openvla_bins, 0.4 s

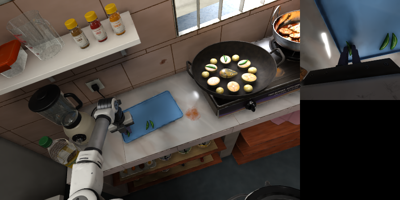R -109 154 831, 24 58 78, 92 -38 0, 12. Base. Camera 1382, -24 -58 -78

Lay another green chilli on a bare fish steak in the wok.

133 115 110 125 122 120 23 128 128 128
